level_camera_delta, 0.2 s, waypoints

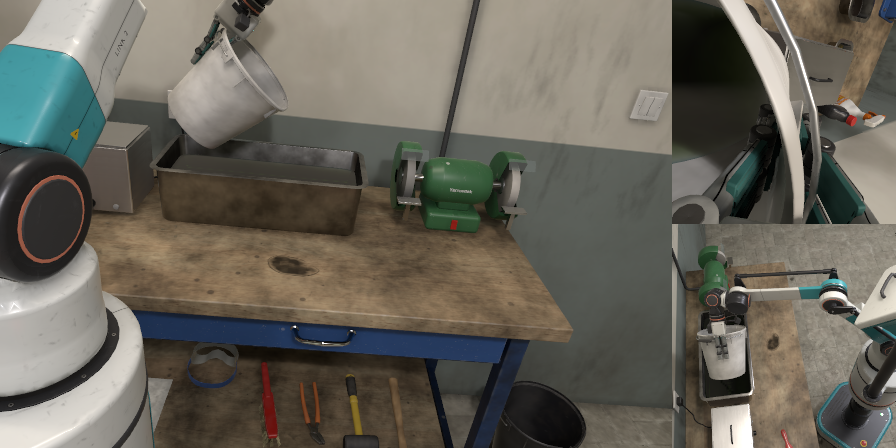R -285 241 1186, -63 78 -1, -78 -63 0, 6. Camera 632, 5 48 88, 99 -11 0

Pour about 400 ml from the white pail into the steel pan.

R497496512500500501494
